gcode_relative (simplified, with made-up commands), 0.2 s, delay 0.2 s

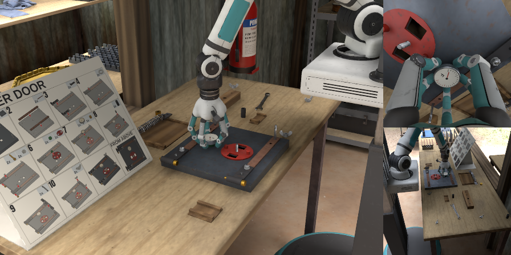R 407 319 46, 0 0 -100, 98 -22 0, 50, tips 0 -33 146, 31 -9 146, 19 27 146, -21 27 147, -32 -11 147. Base. Camera -212 1397 704, 48 -76 -44, -85 -52 -3

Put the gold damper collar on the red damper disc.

G91 G1 X-0.5 Y0.2 Z2.0 A0.0 B0.0 C0.0 S58.5
M100 (thumb) 0.0 -4.8 -0.1
M100 (index) 5.8 -2.1 1.1
M100 (middle) 3.6 4.9 0.2
M100 (ring) -3.8 4.2 -0.2
M100 (little) -6.6 -2.3 -0.3
